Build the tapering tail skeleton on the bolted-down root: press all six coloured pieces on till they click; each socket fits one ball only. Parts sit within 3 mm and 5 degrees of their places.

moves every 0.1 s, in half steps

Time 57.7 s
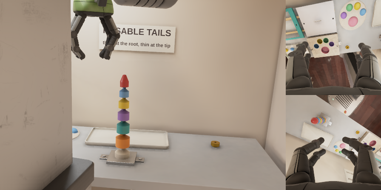C513 R469516435500600499409499459046t519469647i518531646m482531646r482470646e501480369 L405531448500600500596500473126t518574647i518426647m482426647r482574647e418491375

R469498505
R487498499
hold
hold
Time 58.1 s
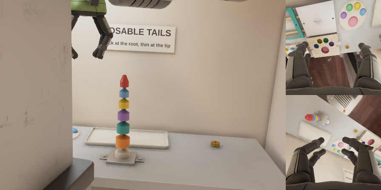C513 R466516435499600499409499459046t519469647i518531646m482531646r482470646e499480371 L405531448500600500596500473126t518574647i518426647m482426647r482574647e418491375

hold
hold
hold
hold
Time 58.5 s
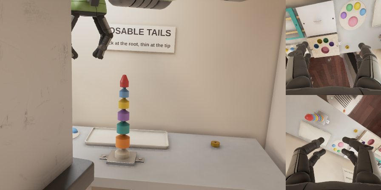C513 R466516436499600499409499459046t519469647i518531646m482531646r482470646e499480371 L405531448500600500596500473126t518574647i518426647m482426647r482574647e418491375

hold
hold
hold
hold
